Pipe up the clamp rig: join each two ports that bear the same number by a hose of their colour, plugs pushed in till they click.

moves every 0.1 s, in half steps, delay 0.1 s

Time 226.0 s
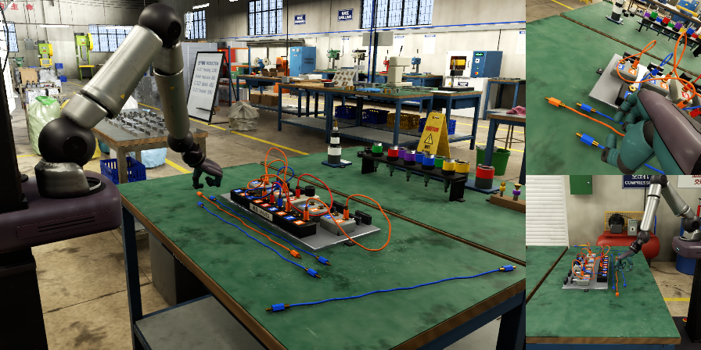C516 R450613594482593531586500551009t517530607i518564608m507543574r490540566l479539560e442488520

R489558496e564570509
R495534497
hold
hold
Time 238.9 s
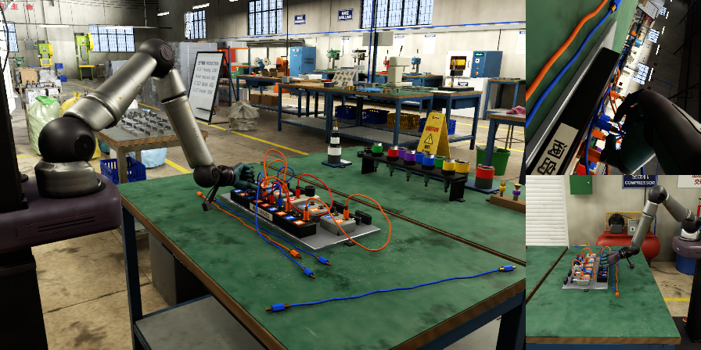C516 R496607591591534524474500597009t518529606i518565608m506543574r490541566l478539560e427503549

R484492493
R467484488
R452476485
R443464484
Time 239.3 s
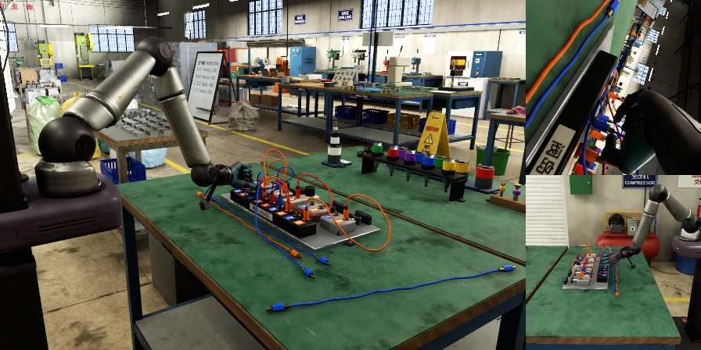C516 R492605590591534524474500597009t518530606i518564608m506543574r490541566l478539560e425501548

R434448492500500503500
R429438509498498510500
R446446547494498521500
R470464587491496530500
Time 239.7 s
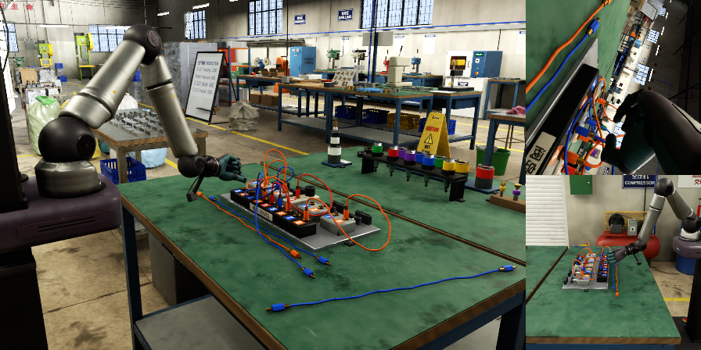C516 R482597592589538524474500596009t518530606i518564608m506543574r490541566l478539560e417491544

R494484619489496540500
R508496633489494543500
R515502638487494544500
R518508635487494544500
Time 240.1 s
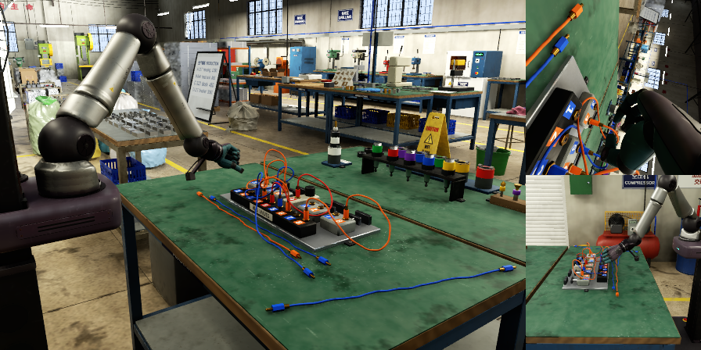C516 R481597611578558524471500596009t518530606i518564608m506543574r490541566l478539560e419489541

R525522629484494544500
R534540614486494543500
R547554583488496539500
R552562551491498530500
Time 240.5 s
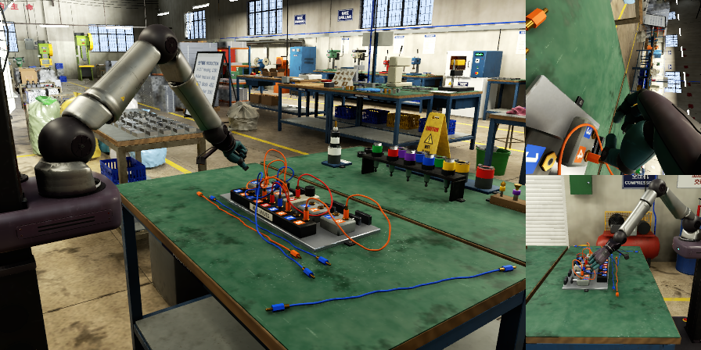C516 R485604630562576520468501595009t518530606i518564608m506543574r490541566l478539560e438499538

R550556524496500521500
R539548510499498514500
R528540506
R522534505
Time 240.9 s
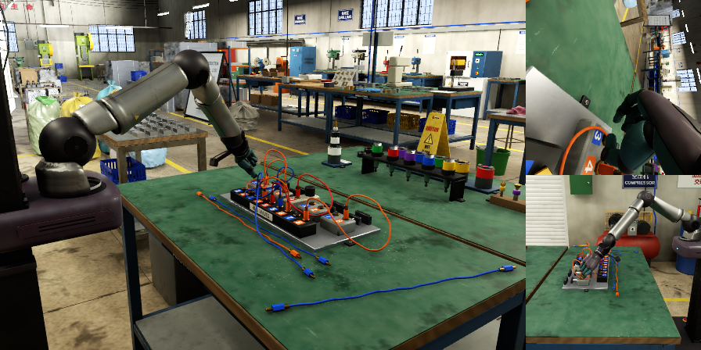C516 R491612634554582519467501594009t518530606i518564608m506543574r490541566l478539560e454513532

R515524503
R508514501500500500500
hold
hold
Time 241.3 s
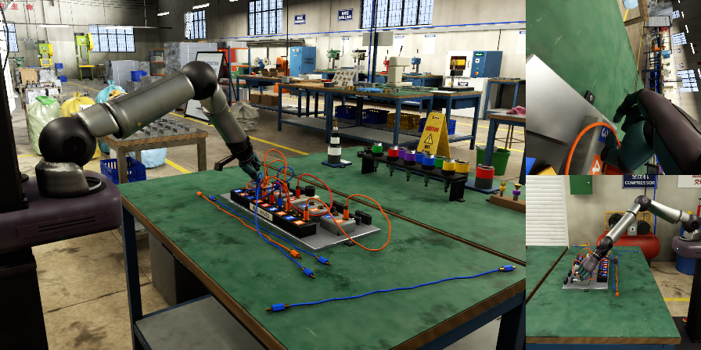C516 R493615635554582519467500594009t518530606i518564608m506543574r490541566l478539560e456517532

hold
hold
Rt499504500i500495500
R499498496502502499500
Rt500504500i501495500
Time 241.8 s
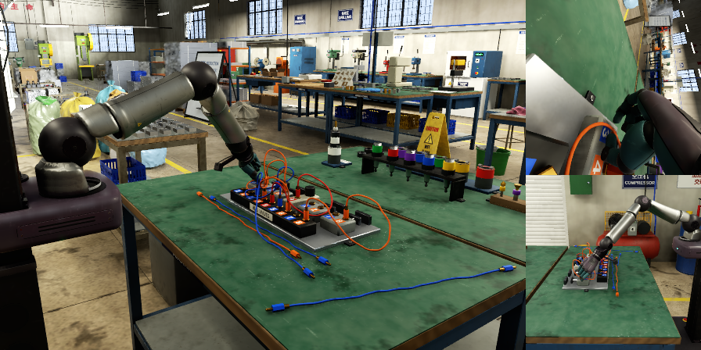C516 R493615634554582519467500594005t517532607i518561608m506543574r490541566l478539560e456517532

R499496496i500495500
Rt500502500i500495500
Rt500498500i500495500
Rt500496500i501495500
